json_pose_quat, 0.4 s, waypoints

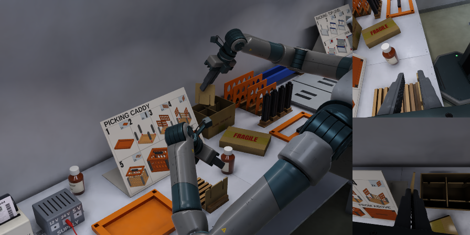R 729 -76 254, 47 16 -87, -14 -96 -25, 3. L 422 236 180, -2 -69 -72, -99 9 -5, 30. Base. Camera -241 1135 985, 60 -63 -49, -74 -67 -3
{"right": {"position": [0.729, -0.076, 0.254], "rotation": [0.107, -0.961, 0.097, -0.236], "gripper": 0.003}, "left": {"position": [0.422, 0.236, 0.180], "rotation": [0.256, 0.619, -0.692, 0.268], "gripper": 0.030}, "base": [0.000, 0.000, 0.000]}

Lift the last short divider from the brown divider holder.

{"right": {"position": [0.768, -0.113, 0.205], "rotation": [-0.011, -0.939, 0.033, -0.341], "gripper": 0.000}, "left": {"position": [0.412, 0.240, 0.148], "rotation": [0.248, 0.639, -0.693, 0.222]}}
